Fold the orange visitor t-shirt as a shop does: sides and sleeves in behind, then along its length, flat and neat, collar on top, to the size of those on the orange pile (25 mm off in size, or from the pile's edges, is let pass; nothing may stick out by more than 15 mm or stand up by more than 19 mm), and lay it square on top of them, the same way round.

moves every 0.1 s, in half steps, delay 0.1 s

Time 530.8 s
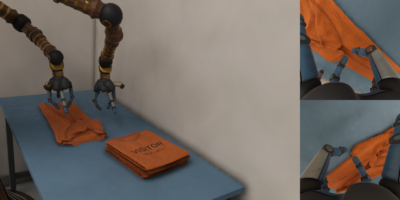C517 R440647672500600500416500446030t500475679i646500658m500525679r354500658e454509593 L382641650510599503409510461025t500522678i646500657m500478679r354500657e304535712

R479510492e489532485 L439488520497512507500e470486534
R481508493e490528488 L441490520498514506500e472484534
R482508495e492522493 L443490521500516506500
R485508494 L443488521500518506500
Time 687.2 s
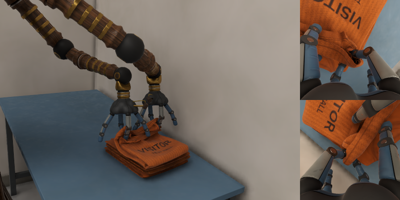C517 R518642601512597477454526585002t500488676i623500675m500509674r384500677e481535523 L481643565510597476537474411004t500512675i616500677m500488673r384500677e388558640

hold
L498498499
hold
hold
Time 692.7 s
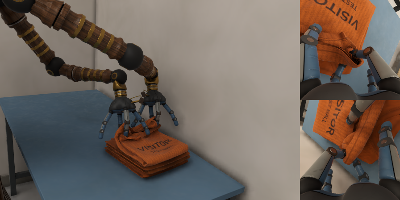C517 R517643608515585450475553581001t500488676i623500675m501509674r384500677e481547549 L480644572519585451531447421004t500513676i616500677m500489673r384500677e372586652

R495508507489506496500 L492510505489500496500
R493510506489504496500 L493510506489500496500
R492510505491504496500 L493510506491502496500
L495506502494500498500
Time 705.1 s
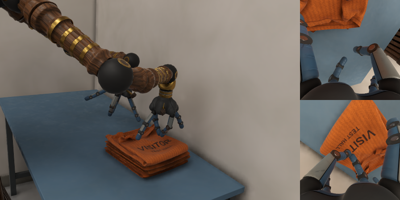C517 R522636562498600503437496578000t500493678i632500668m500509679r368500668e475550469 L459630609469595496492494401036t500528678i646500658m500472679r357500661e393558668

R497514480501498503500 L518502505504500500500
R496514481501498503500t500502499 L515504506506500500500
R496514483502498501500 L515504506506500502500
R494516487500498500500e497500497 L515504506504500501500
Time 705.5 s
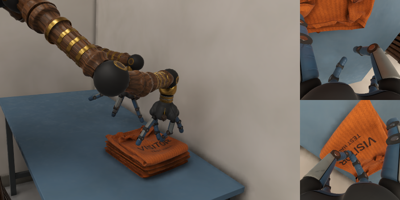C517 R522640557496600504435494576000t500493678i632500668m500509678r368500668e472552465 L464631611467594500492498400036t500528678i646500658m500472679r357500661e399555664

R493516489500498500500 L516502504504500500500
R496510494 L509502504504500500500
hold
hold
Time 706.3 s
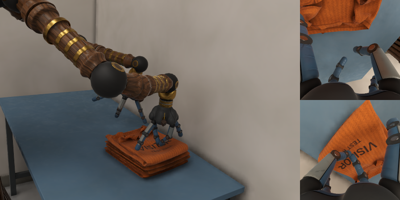C517 R522643555496600504435494575000t500493678i632500668m500509678r368500668e471552464 L468632611466594503492500400036t500528678i646500658m500472679r357500661e401554661

hold
R496496500 L496498500
R496496500
hold
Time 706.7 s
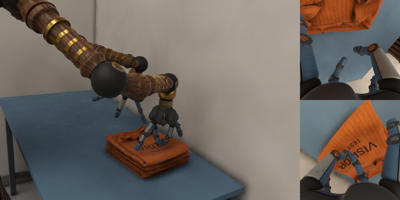C517 R522643555496600504435494575000t500493678i632500668m500509678r368500668e471552464 L467632612466594503492500400036t500528678i646500658m500472679r357500661e401554662

Ri493500504m500496498r507500504
Rt500503499i488500507r513500507
Ri488500506m500495498r513500507
Ri490500505r511500505
Rt500503499i493500503r508500503
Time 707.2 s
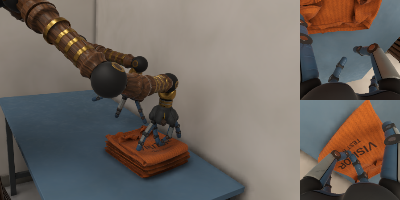C517 R522643555496600504435494575000t500493679i622500674m500510679r379500674e471552464 L467632612466594503492500400036t500528678i646500658m500472679r357500661e401554662

Ri493500502r506500502
Rt500504498r506500501
Ri495500501m500494497r506500501
Ri494500501r506500501
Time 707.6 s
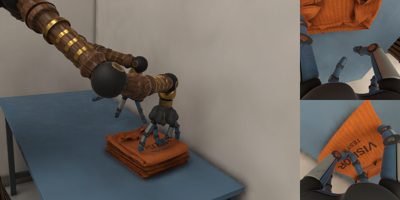C517 R521643555496600504435494575000t500494679i612500677m500509679r388500677e471552464 L467632612466594503492500400036t500528678i646500658m500472679r357500661e401554662

Ri494500501r506500501
Ri494500501r506500501
Ri494500501r506500501
Ri494500501r506500500
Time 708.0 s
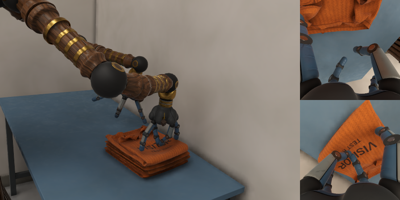C517 R521643555496600504435494575000t500494679i605500678m500509679r396500679e471552464 L467632612466594503492500400036t500528678i646500658m500472679r357500661e401554662

R497500501i494500500r506500500
R494506504497500497500i495500500r505500500
R493512506i495500500
R494514504497500497500
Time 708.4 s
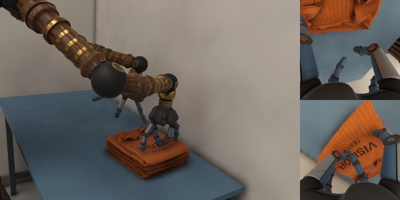C517 R521644555497600504435495576000t500494679i598500679m500509679r404500679e471552465 L467632612466594503492500400036t500528678i646500658m500472679r357500661e401554662

R495512502497500497500
R495512502497500497500
R495510502497500497500
R497510503
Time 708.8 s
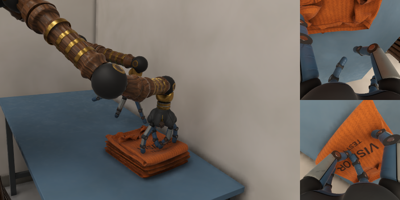C517 R521648556499600501435499576000t500494679i595500679m500509679r405500679e471554466 L467632612466594503492500400036t500528678i646500658m500472679r357500661e401554662

R497510501
R496508500498500499500
R496506500
hold
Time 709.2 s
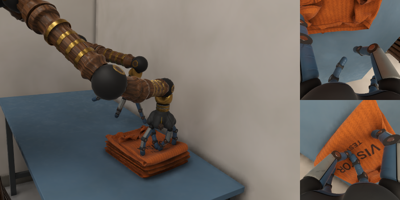C517 R521650556500600500435500576000t500494679i595500679m500509679r405500679e471555467 L467632612466594503492500400036t500528678i646500658m500472679r357500661e401554662

R497500501
hold
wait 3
R496502500
R496504500
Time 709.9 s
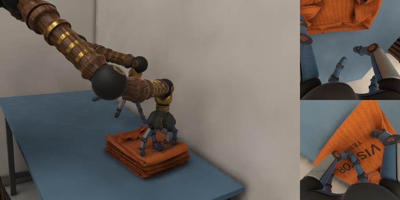C517 R521650556500600500435500576000t500494679i595500679m500509679r405500679e471555467 L467632612466594503492500400036t500528678i646500658m500472679r357500661e401554662

hold
R497502501
R497504501
hold
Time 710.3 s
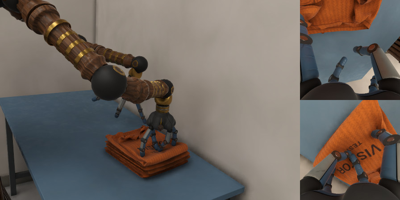C517 R521651556500600500435500576000t500494679i595500679m500509679r405500679e471555468 L467632612466594503492500400036t500528678i646500658m500472679r357500661e401554662

hold
R498504499
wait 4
R499504497
R502504494
R503504493
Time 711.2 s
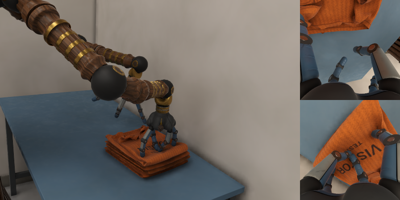C517 R521651556500600500435500576000t500494679i596500679m500509679r405500679e471555468 L467632612466594503492500400036t500528678i646500658m500472679r357500661e401554661

R505504491
R508504490
R509504488
R507504488498500499500
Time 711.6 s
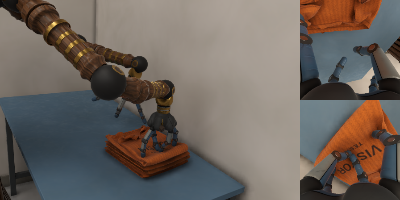C517 R522651555500600500434499575000t500494679i596502679m500509679r405502679e471555467 L467632612466594503492500400036t500528678i646500658m500472679r357500661e401554661

R507504488
R509504488
R509504488
R509504488
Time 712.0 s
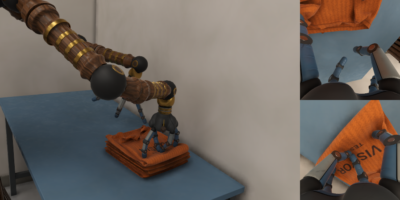C517 R524651553500600500434499575000t500494679i596502679m501509679r405503679e471555467 L467632612466594503492500400036t500528678i646500658m500472679r357500661e401554661

R509504488
R509504488
R507504488
R506504489
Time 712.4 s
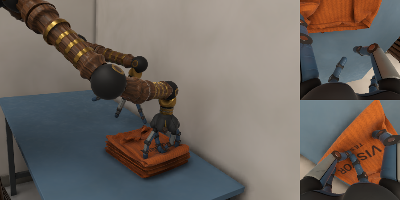C517 R525651552499600500434499575000t500494679i596502679m500510679r405503679e471554466 L467632612466594503492500400036t500528678i646500658m500472679r357500661e401554661

hold
hold
hold
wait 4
L507508498
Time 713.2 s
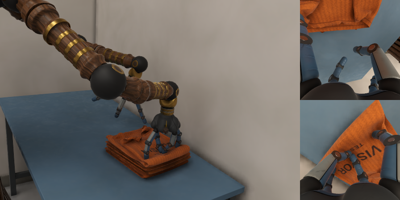C517 R525651551500600500434499575000t500494679i596502679m500510679r405503679e471554466 L467632612466594503492500400036t500528678i646500658m500472679r357500661e401554661

L514518497
L514520497
L511518498498500499500
L504518500
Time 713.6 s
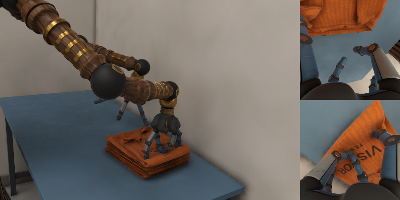C517 R525651551500600500434499575000t500494679i596502679m500510679r405503679e471554466 L470636611465594503492500400036t500528678i646500658m500472679r357500661e403554658

L499518502
L496520500
L494520498
L494518498
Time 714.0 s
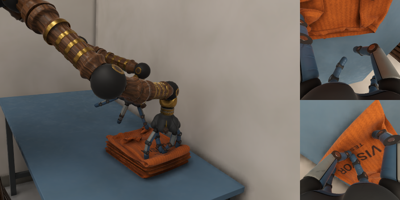C517 R525651551500600500434500575000t500494679i596502679m500510679r405503679e471554466 L471641611466594502493500400036t500528678i646500658m500472679r357500661e403555656

L492514499
L489508500
L489504502e500498504
L487502501
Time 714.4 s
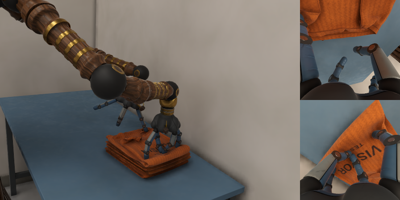C517 R525651551500600500434499575000t500494679i596502679m500510679r405503679e471554466 L469643611466594502492500400036t500528678i646500657m500472679r357500661e402557656

L484502503
L482502502
L480502501i499500500
L478502502
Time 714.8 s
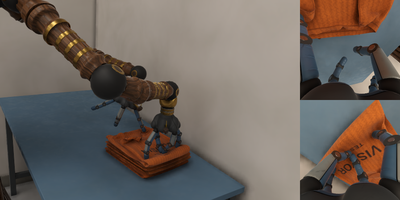C517 R526651551500600500434500575000t500494679i596502679m500510679r405503679e471554466 L466644611466594502492500400036t500528678i646500658m500472679r357500661e399558659

L477500504
L480500503
L480500501
L480500501
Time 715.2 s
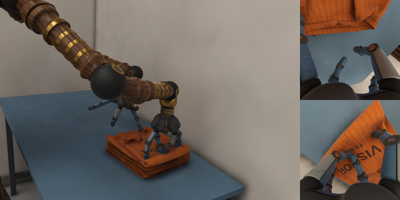C517 R526651551500600500434500575000t500494679i596502679m500510679r405503679e471554466 L462645612466594502493500400036t500528678i645500657m500472679r357500661e397560661

L480500501
L480500501
L480500503
L480500503
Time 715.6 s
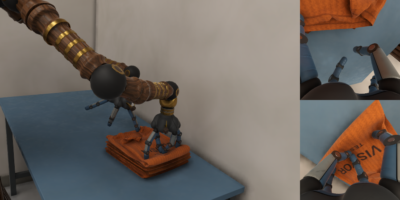C517 R526651551500600500434500575000t500494679i596502679m500510679r405503679e471554466 L458645612466594502493500400036t500528678i645500657m500472679r357500661e394562663

L480500503
L480500503
L478500502e492500510
L478500502
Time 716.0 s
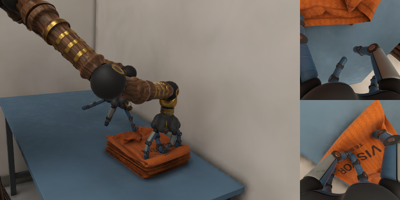C517 R526651551500600500434500575000t500494679i596502679m500509679r405503679e471554466 L454645612466594502492500400036t500528678i645500657m500472679r357500661e391564666

L477498504
L475498503
L474496505
L474492505
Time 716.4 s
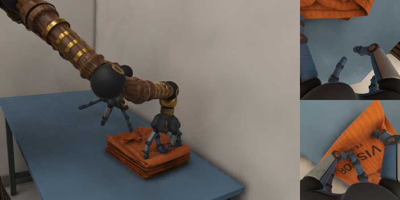C517 R526651551500600500434500575000t500494679i596502679m500509679r405502679e471554466 L448645613466594502492500400036t500528678i645500657m500472679r357500661e386565669

L474490507e492490521
L474488505e499480525
L476484506e500480523
L481480506e497484518
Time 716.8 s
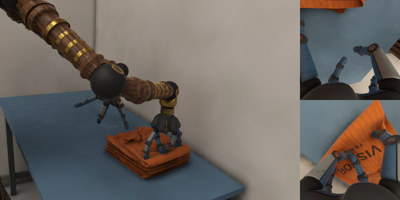C517 R526651551500600500434500575000t500494679i596502679m500509679r405502679e471554466 L444643614466594502492500400036t500528678i645500657m500472679r357500661e384563673

L483474506e503476520
L485466505e510464525
L488464504e509470521
L493476502
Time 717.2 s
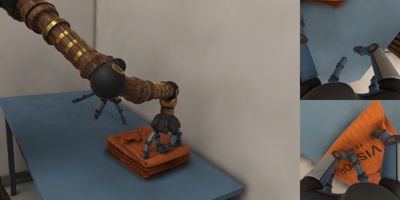C517 R526651551500600500434500575000t500494679i596502679m500509679r405502679e471554466 L440636615466594503492500400036t500528678i645500657m500472679r357500661e384558679

hold
hold
hold
R501494498t500492500i551497478m499504499r448497478
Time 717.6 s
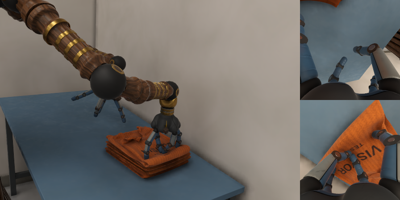C517 R526651551500600500434500575000t500494679i596502679m500509679r405502679e471554466 L440634616466594502492500400036t500528678i645500657m500472679r357500661e384556680

R501486498t500481502i557497472m499511499r441497470
R499482497500500500500t500478501i549498468m499519499r450498466
R498478499502500501500t500474498i515500487m500522501r485500486
R498480499502500501500t500478496i498501502r500501500
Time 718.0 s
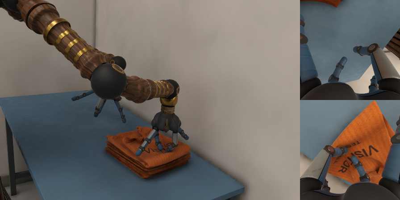C517 R526648551499600501434499575036t500470679i653499650m500526677r347499651e471553465 L440635615466594502492500400036t500528678i645500657m500472679r357500661e384556680

R499482497501500503500t500492499m500507501r505501505
R503484493503500503500t500504502i497500503r506500506
R509486488505500504500t500508502i499500501
R510488485505500504500t500505501
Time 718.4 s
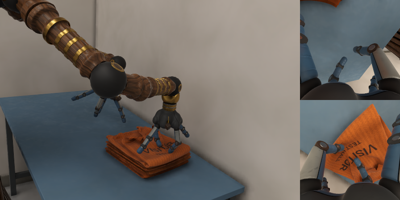C517 R527645550498600502434497575049t500464678i646500657m500533678r352500656e471552464 L440634616466594502492500400036t500528678i645500657m500472679r357500661e384556680

R511488483505500504500
R511492483507500505500
R511494483505500504500
R508496486505500504500
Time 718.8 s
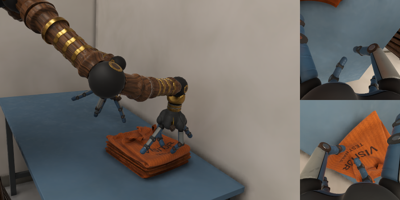C517 R530644546494600507435491575046t500467679i646500658m500533678r354500657e470551461 L440634616466594502492500400036t500528678i645500657m500472679r357500661e384556680

R507498488
R507500488503500503500
R506500489505500504500
R504500491
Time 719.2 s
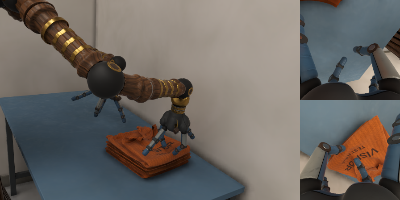C517 R532644543491599510435487575046t500467679i646500658m500533678r354500657e469551460 L440634616466594502492500400036t500528678i645500657m500472679r357500661e384556680

R504502489504500501500
R504504489504500501500
R504504491
hold
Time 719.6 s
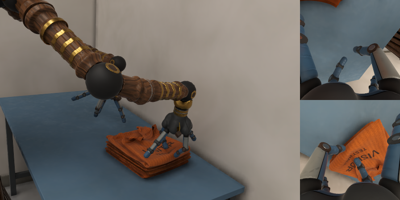C517 R534645541489599513435484574046t500467679i646500658m500533678r354500657e468552460 L440634616466594502492500400036t500528678i645500657m500472679r357500661e384556680

R498498499500500500500
hold
hold
R498504499
R499510497501502503500e508498512
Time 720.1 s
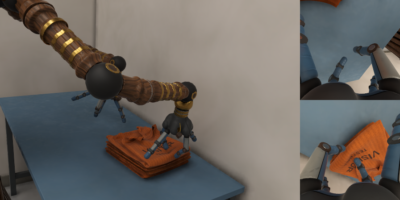C517 R534645540489599513435483574046t500467679i646500658m500533678r354500657e468552460 L440635616466594502492500400036t500528678i645500657m500472679r357500661e384556680

R499510497e508500512
R501510498
R498510499
R498508499
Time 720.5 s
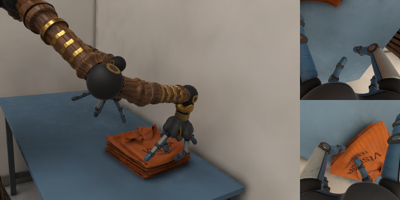C517 R534648540488598513436482575046t500467679i646500658m500533678r354500657e468553461 L440635616466594502492500400036t500528678i645500657m500472679r357500661e384556680

R497508501
R497510501
R496510500
R495508502
